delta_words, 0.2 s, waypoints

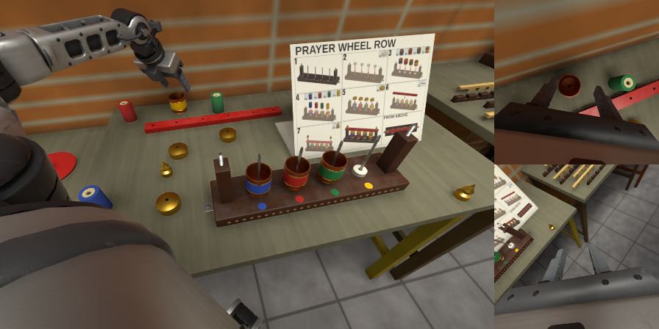R 497 153 3, 35 71 61, 87 0 -50, 43. L -223 315 642, 15 87 47, 95 0 -31, 69. Base. Head 38 47. Camera 1170, 0 73 69, 100 0 0

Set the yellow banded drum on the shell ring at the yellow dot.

R right 0 L left 9 down 4 away 4 tipaway 0 B500500500
